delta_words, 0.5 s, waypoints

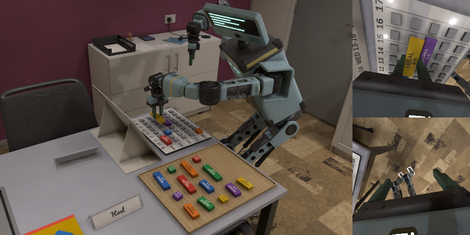R 128 715 2004, 1 100 -1, 16 1 99, 110. L -68 873 1544, 2 100 0, 83 -1 56, 30. Base. Camera 945, 2 50 87, 100 -4 0

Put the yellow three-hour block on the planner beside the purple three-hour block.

R right 0 tipaway 0 L left 29 down 15 away 32 tipleft 1 close 10 B500500500
